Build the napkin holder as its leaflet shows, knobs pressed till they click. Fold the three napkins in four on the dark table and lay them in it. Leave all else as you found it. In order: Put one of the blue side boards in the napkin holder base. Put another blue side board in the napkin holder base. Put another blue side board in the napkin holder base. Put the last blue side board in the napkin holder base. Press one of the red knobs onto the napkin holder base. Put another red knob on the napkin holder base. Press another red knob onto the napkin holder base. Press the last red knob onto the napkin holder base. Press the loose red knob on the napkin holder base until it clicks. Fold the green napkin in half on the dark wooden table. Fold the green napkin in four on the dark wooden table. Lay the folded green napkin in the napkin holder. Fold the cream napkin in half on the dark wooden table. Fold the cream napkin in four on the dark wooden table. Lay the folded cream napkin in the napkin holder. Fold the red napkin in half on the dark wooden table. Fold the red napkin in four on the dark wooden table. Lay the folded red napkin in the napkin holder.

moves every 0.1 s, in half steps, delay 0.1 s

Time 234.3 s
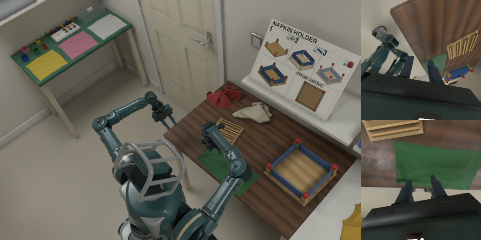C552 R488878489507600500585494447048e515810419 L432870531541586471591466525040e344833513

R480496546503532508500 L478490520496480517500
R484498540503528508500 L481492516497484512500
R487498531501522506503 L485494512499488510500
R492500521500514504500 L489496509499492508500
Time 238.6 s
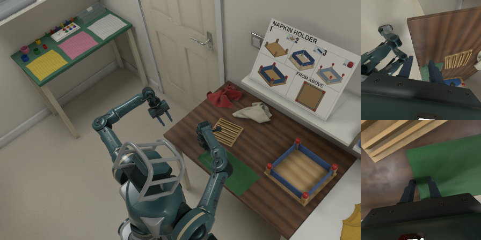C552 R479901504504600496567494426032e497829435 L427867536534590473589479541040e345832513

R506504495500500500500
R506502495500500500496
R506502495
R506502495498500498496
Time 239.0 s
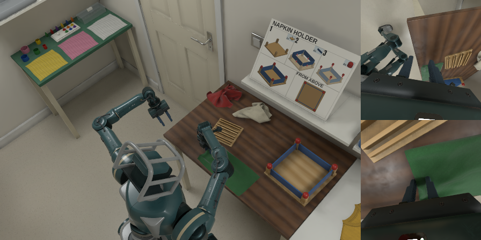C552 R480901503503600497568495427025e498829435 L427867536534590473589479541040e345832513

R506502495
R504502496500502500496
R504502496
R504502496500500500496
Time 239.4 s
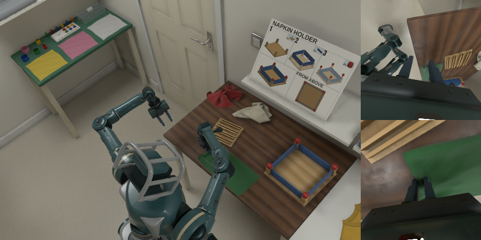C552 R481901502504600496567495426017e499828434 L427867536534590473589479541040e345832513

R502502496
R504502496500500500496
hold
R504502498500500500497
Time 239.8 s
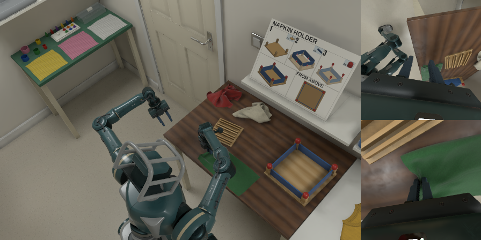C552 R482901502504600496567495426009e500828433 L427867536534590473589479541040e345832513

R504502496
hold
R504504496
hold
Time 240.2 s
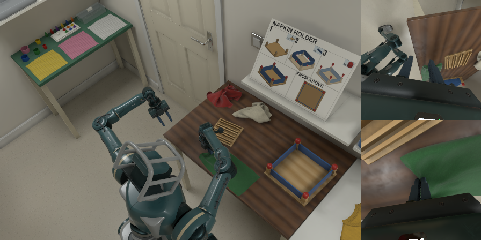C552 R482901501504600496567495426005e501828433 L427867536534590473589479541040e345832513

hold
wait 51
R502500498
R502498498
R502492498
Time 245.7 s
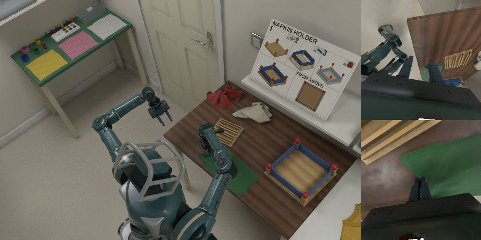C552 R483901501504600496567495426005e502827433 L427867536534590473589479541040e345832513

R504484496
R504478496
R506476495
R505474493498498500500
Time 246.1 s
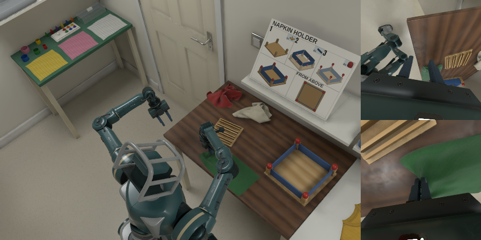C552 R483898500504600496567495426005e503825432 L427867536534590473589479541040e345832513

R507470491
R509468489
R511468487500500502500
R513466485502500502500
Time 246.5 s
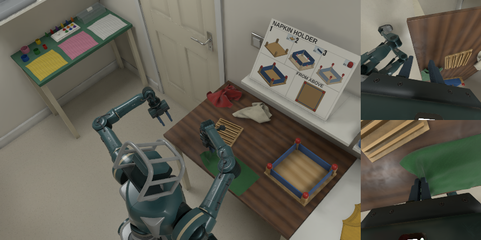C552 R485891498504600496568494427005e505821430 L427867536534590473589479541040e345832513

R516466482502500502500
R520466478502500504500
R520468476502500504500
R522466474502500504500e529470467
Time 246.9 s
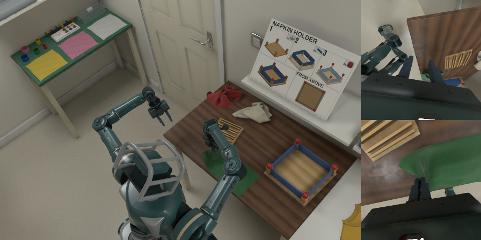C552 R489883493502600498568497426005e511816425 L427867536534590473589479541040e345832513

R523468470504500504500
R527472467505500506500
R529476467505500506500
R531480467507500505500
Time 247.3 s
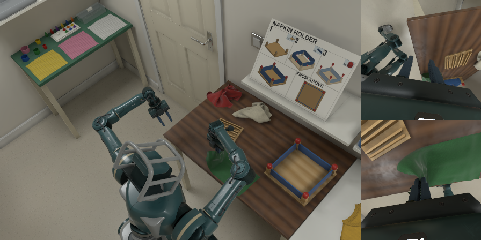C552 R494877487499600501568502426005e518811417 L427867536534590473589479541040e345833513

R531484465509500507500
R530488463509500509500
R532492461509500509500
R532496461509500509500
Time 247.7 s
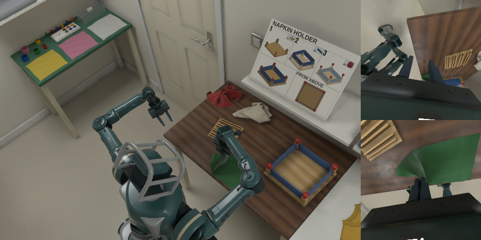C552 R500874480494600507567509427005e527809405 L427867536534590473589479541040e345833513

R532502461509500509500
R532508461509500509500
R532512463509500509500
R530514463509500509500
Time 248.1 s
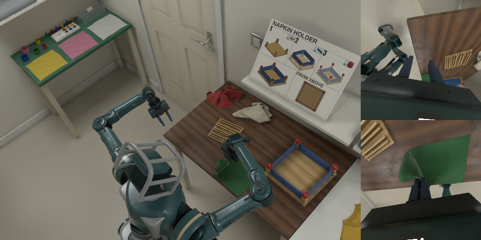C552 R508874471487598515566520428004e535811392 L427867536534590473589479541040e345833513

R530518463509500509500
R529520465509500509500
R527522469511500509500
R525526471509500509500
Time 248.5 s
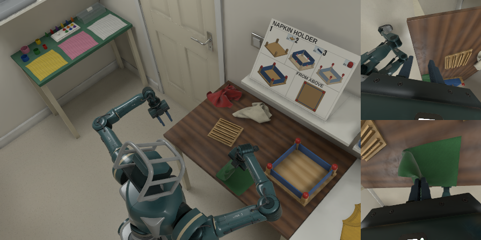C552 R514878463480596522565529430004e540816379 L427867536534590473589479541040e345833513

R523528472509500509500
R520530474509500509500
R518530476509500507500
R516528480509500507500
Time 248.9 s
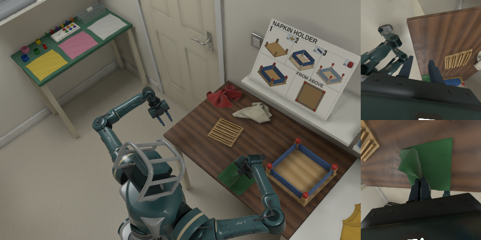C552 R518883458474593527563538432004e542822369 L427867536534590473589479541040e345833513

R516528480507500507500
R514528482507500505500
R513526487506500503500
R509526487504500504500
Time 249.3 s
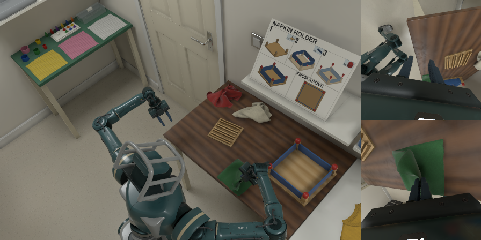C552 R522890454469589533560545434004e543827362 L427867536534590473589479541040e345833513

R507524489502500504500
R507522491502500504500
R505518493
R504514496502500502500
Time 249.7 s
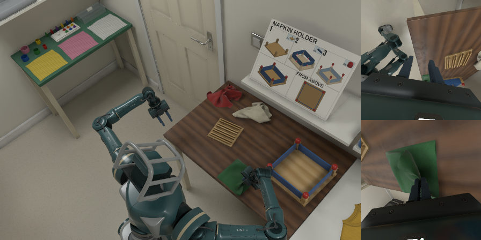C552 R523895452467588535559548435004e542831358 L427867536534590473589479541040e345833513

R504510496e502500496
R504508498e500496498
hold
R500502500
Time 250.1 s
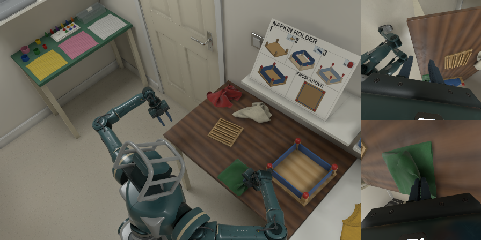C552 R524897451466587536559549436004e542831358 L427867536534590473589479541040e345833513

hold
hold
R500498500498500498504
R500498498495500494507
R500498498493500493500
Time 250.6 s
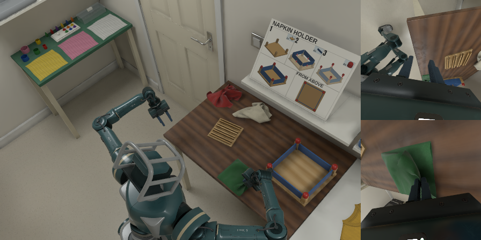C552 R524897451467588535559548435010e542831358 L427867536534590473589479541040e345832513

R500498498491500493506
R500498498491500493500
R500498500493500493503
R500500498495500494500
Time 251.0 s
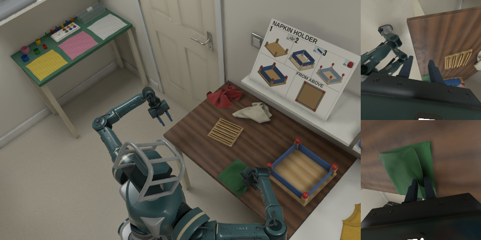C552 R524897450472591530562541433020e543829360 L427867536534590473589479541040e345832513

R500500498496500496500
R500498500
hold
hold
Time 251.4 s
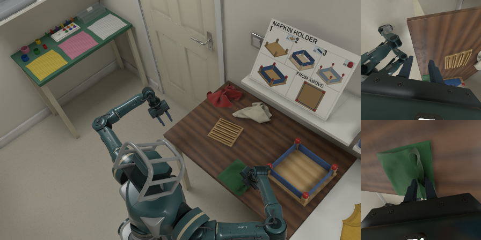C552 R524897450475593528563538432020e543828362 L427867536534590473589479541040e345832513

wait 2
R502502498498500498500
R504502498495500494500
R506502495489500491500
R505504491485500487500
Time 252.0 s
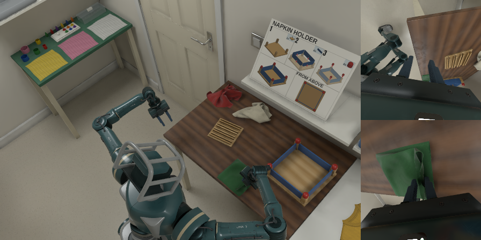C552 R525897450477594525564534431020e543827362 L427867536534590473589479541040e345832513

R507506491484500485500
R509504491484500485500
R509502491485500487500
R511502489487500489500
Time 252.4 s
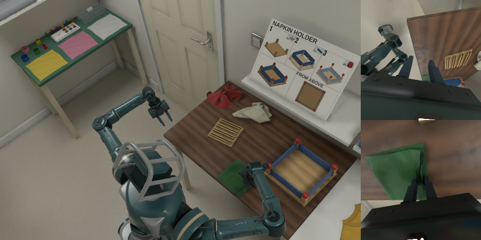C552 R526898448486598516566521428020e542824367 L427867536534590473589479541040e345832513

R511502487491500491500
R513502485493500495500
R513500485496500496500
R515500484496500496500
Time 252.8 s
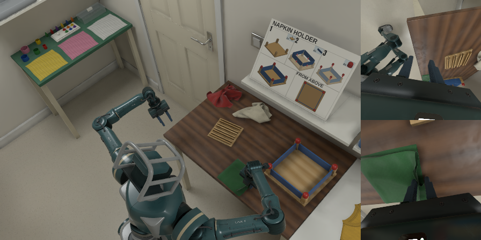C552 R529898445492599508567511427020e542823369 L427867536534590473589479541040e345832513

R515500484495500494500
R513498487495500494509
R511490489
R509480489498500498513
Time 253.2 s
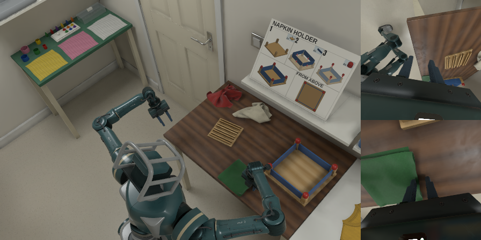C552 R532898442496600505568506427028e542822367 L427867536534590473589479541040e345832513

R507468491
R505460493500500500503e497478488
R506458495
R504462496
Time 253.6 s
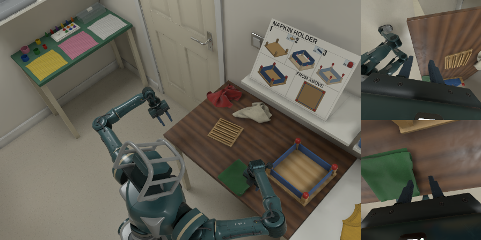C552 R534891440497600504568506426040e542819365 L427867536534590473589479541040e345832513

R504472496
R502482498
hold
hold
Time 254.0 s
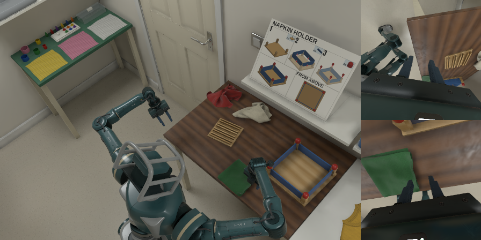C552 R534885440497600504568506426040e541816363 L427867536534590473589479541040e345832513

hold
R498504504
R495510509
R487518513
R482526520500500502500
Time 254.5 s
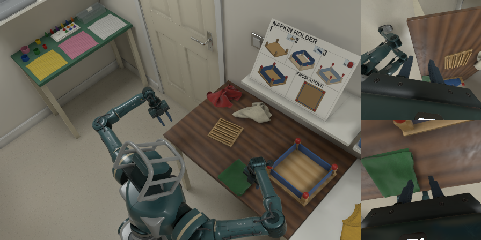C552 R534886441496600504568506426040e541817364 L427867536534590473589479541040e345832513

R478532524502500504500
R478534526
R480532524
R486528518502500500500
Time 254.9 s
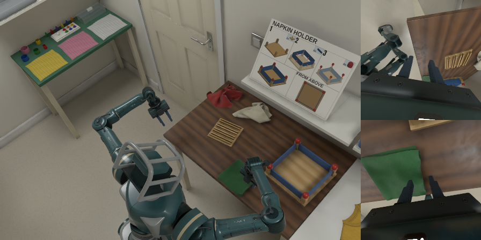C552 R529893445495600505567507427040e542819370 L427867536534590473589479541040e345832513

R493522509
R496518504
R498516502
R498514500
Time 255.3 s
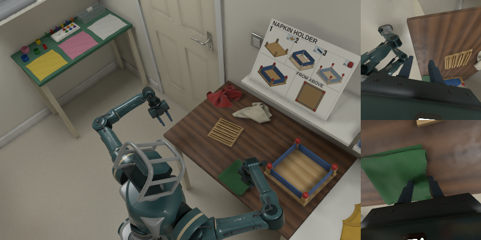C552 R527898448495600506567508427040e542822373 L427867536534590473589479541040e345832513

R500512500
R500510500
R500506500
R500504500
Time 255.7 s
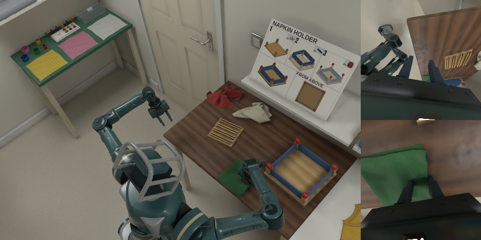C552 R527900448495600506567508427040e542823373 L427867536534590473589479541040e345832513

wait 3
R500504500500500502497
hold
R498506502500500500494
R496504504
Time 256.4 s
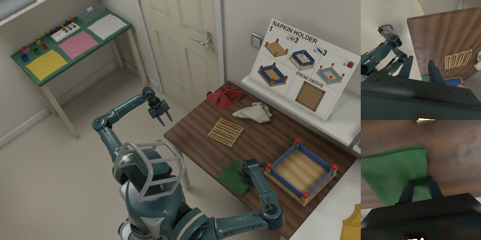C552 R527900448494600506567508427037e542823373 L427867536534590473589479541040e345832513

R494504505500500502496
hold
R496504502500500500495
R494504505
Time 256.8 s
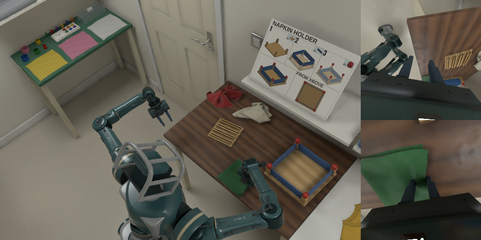C552 R526900449494600506567508426029e542823374 L427867536534590473589479541040e345832513

R494504505500500500495
R496504504
R496504502500500502495
R496504504
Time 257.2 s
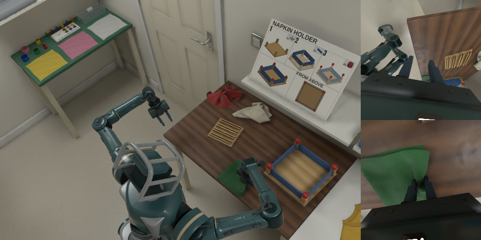C552 R526900450495600506567508426020e541823375 L427867536534590473589479541040e345832513

R496504504498500500495
R496504504
R496504502500500500497
R496504502e498494504
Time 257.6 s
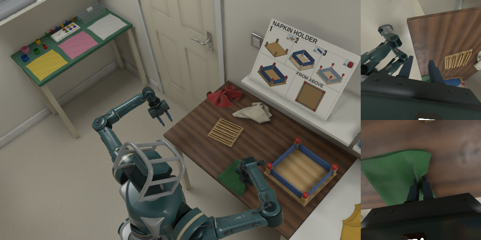C552 R525900451495600506567508426011e541823376 L427867536534590473589479541040e345832513

R496504502500500500495
R496504502
R496504502
hold
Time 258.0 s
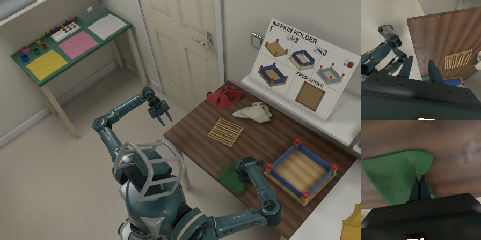C552 R524900451495600506567508426003e541822377 L427867536534590473589479541040e345833513

hold
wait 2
R498502502
R498500502
R498496502
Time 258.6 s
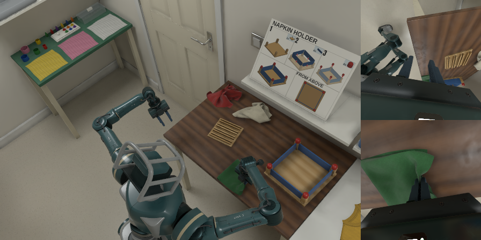C552 R524900452495600506567508426003e541822378 L427867536534590473589479541040e345833513

R498490502
R498484502498500500500
R498482502498500498500
R498480502
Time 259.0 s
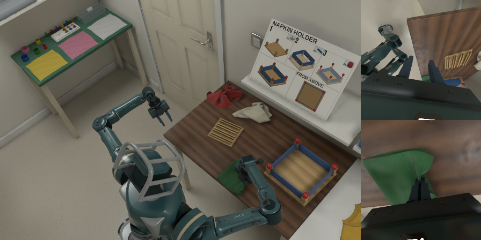C552 R524898452495600505567507426003e541821378 L427867536534590473589479541040e345833513

R496482502498498498500
R498484502
R498486502
R500490502
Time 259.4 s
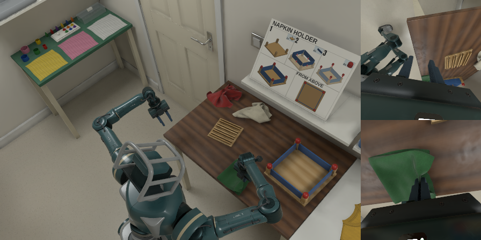C552 R523894452496600504568506427003e540819379 L427867536534590473589479541040e345833513

R500494500
R500498500
hold
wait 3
R500502500502500502500
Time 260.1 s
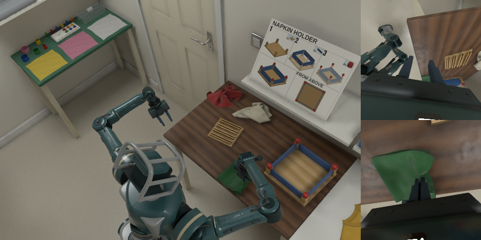C552 R523893452496600504568506427003e540819379 L427867536534590473589479541040e345833513

R500502500504500504500
R500504500509502509500
R500506500513502513500
R500508500518500516500
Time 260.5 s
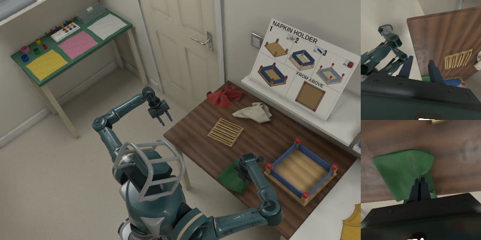C552 R523894453493599508567511427003e541820376 L427867536534590473589479541040e345833513

R500508500520500518500
R500508500522500518500
R500508500522500518500
R502508500520500518500
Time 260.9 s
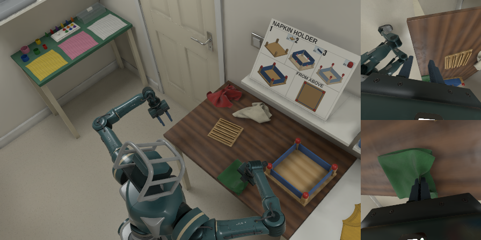C552 R523895453480596521565529430003e542825368 L427867536534590473589479541040e345833513

R502508500520500518500
R502506500518502516500
R500504500515502513500
R500504500509500507500
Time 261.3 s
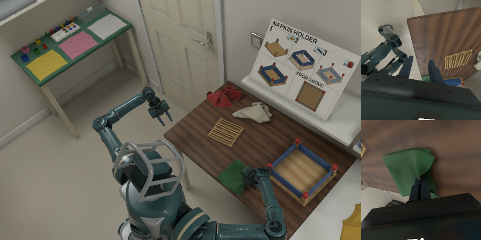C552 R523897453467587536559549435003e543831360 L427867536534590473589479541040e345833513

R500502500505500506500
hold
hold
hold
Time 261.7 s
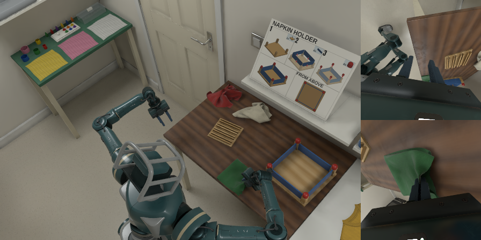C552 R523897453464585539557553437003e542833358 L427867536534590473589479541040e345833513

R500500498502500500510
R500498498502498500509
R500496498
R502496500500500500506
R502496500
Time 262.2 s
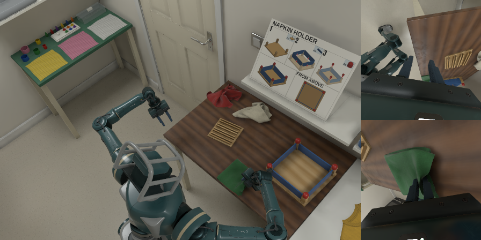C552 R523897452464585539558553438012e542833357 L427867536534590473589479541040e345833513

hold
R500498500
hold
hold
hold
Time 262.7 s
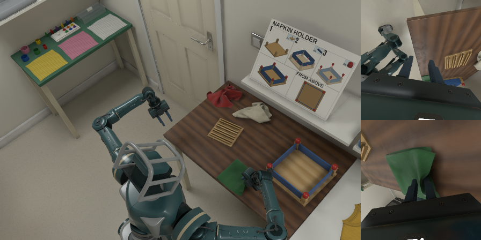C552 R523896452464585539557553438018e542833357 L427867536534590473589479541040e345833513

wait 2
R502500498500498498500
R503500494498498498500
R509500489496500496500
R513500487493502495500
R513500487493500493500
